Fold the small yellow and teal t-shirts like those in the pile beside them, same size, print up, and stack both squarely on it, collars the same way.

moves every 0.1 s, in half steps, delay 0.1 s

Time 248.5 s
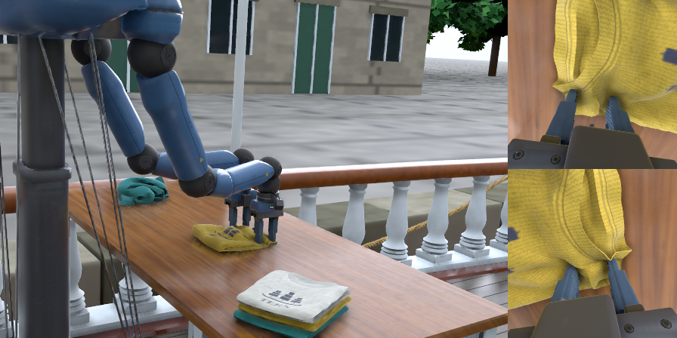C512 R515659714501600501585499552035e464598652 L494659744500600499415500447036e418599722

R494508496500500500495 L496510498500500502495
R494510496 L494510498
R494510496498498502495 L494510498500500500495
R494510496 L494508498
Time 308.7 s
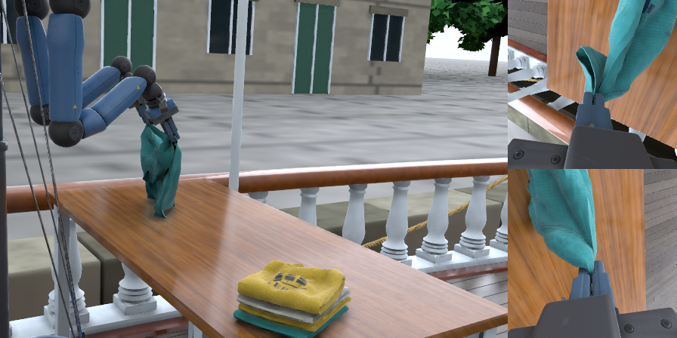C512 R438588764543587525574450545007e365577699 L402585842541588524425548455002e318577797

R524438496507500489500 L499444492509500487500
R525438494507500489500 L498444494509500487500
R524438496507500489500 L498444494507500487500
R522440496507500489500 L499444492507500487500
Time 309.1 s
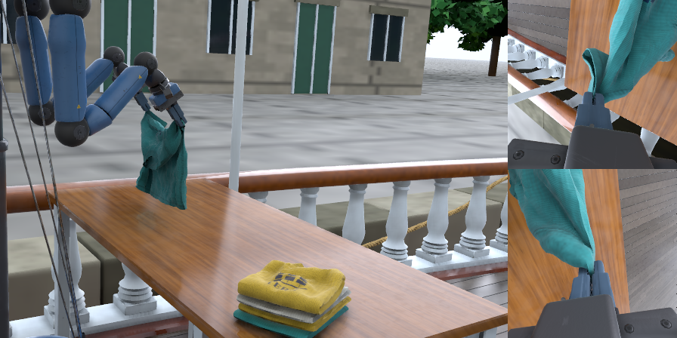C512 R443575763550581530569442543007e368577702 L402573840550581530430558458002e317577796

R522438496507500487500 L499444492509500487500
R521442494507502489500 L499448492507500487500
R512464495505502492500 L498468496505500492500
hold
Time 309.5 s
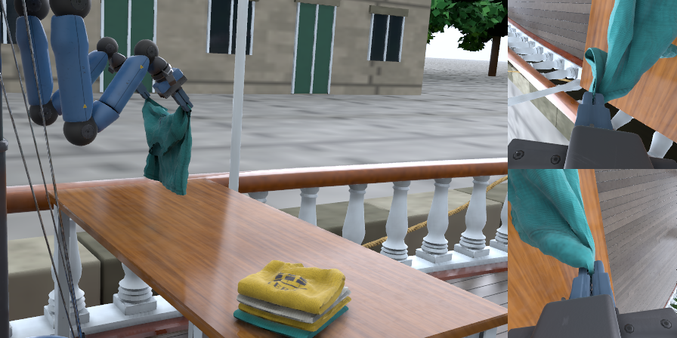C512 R448562762557575534564434539006e373577706 L401562838557574534436567461002e318577796

L500498500
hold
hold
hold
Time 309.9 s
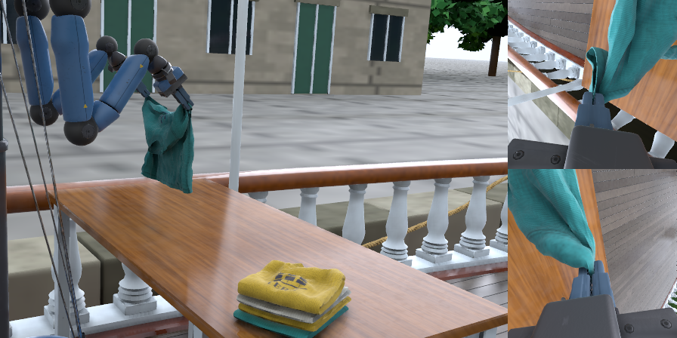C512 R448562762557575534564433539006e374577707 L401561838557574535436567462002e318577796

R500498500
hold
hold
hold
